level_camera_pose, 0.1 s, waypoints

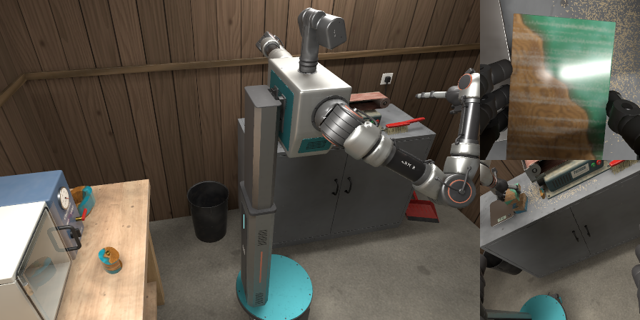R 749 492 1122, -12 55 83, 96 27 -4, 126, tips 0 -75 145, 23 74 147, 0 74 147, -23 74 147. L 371 889 1750, 3 92 39, 100 -2 -3, 74, tips 0 45 145, 23 -46 147, 0 -46 147, -23 -47 147. Base. Camera 1852, 0 56 83, 100 0 0
R687623531488555583596527496126t500500500i500500500m500500500r500500500 L593722687503592539600498497074t500500500i500500500m500500500r500500500 B500500500

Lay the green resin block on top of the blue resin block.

R687623530 L593727687503592539600498497060t500471495i500518498m500518498r500516499
